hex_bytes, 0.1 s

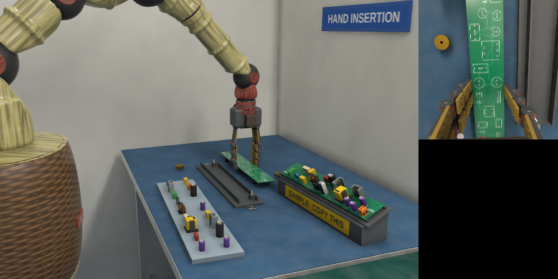R 110 433 1365, -1 100 -1, -95 -1 -31, 57. Base. Camera 466, 0 25 97, 100 2 0

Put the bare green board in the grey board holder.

8058007E2800800800A03800800800
